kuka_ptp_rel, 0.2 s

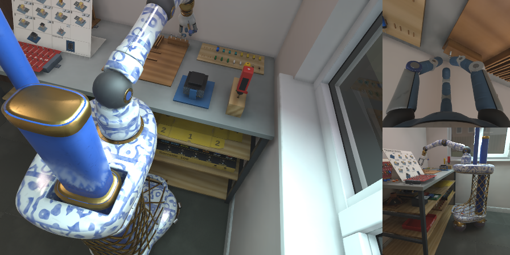R joints 9 63 9 46 -8 48 -89, 787 -66 959, 38 -1 -92, 6 100 2, 18, tips 0 -17 147, 14 8 147, -14 9 147. Torso joints 584. Base. Camera -395 -291 1628, 62 6 -78, 22 -97 10

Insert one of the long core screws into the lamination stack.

PTP_REL {A1 -0.48, A2 2.19, A3 0.26, A4 -3.32, A5 -0.46, A6 0.63, A7 -1.39}
GRIP(18.3)
